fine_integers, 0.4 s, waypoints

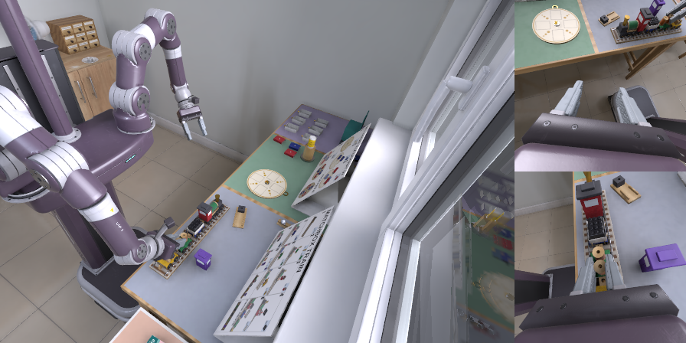R 400 -2 60, 0 72 -70, 100 0 0, 21. L 154 411 154, 62 -29 -73, -43 -90 -1, 62. Base. Camera 826 -364 891, -31 67 -68, 86 49 9
39963,-194,5971,-17483,-17483,-7383,2106,15379,41051,15379,27149,-6183,10736,6238,0,0,0

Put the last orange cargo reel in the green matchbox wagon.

39955,-135,5607,-17500,-17427,-7548,1600,15396,41100,15350,27144,-6182,10746,6238,-3,-7,1
